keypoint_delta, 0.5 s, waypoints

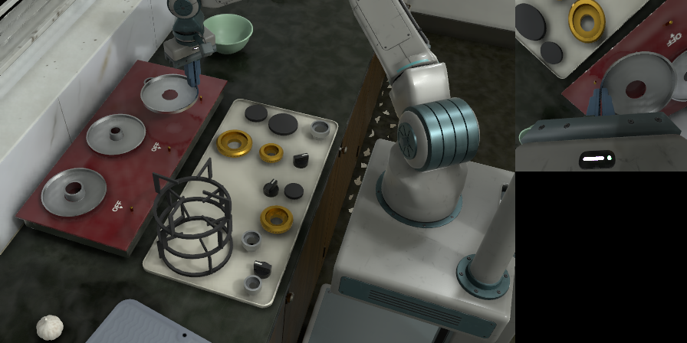R -143 936 1146, 1 100 0, -81 1 -58, 3. Camera 1067, 1 74 67, 100 -1 0

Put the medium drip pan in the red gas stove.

R445518581498500497503500505
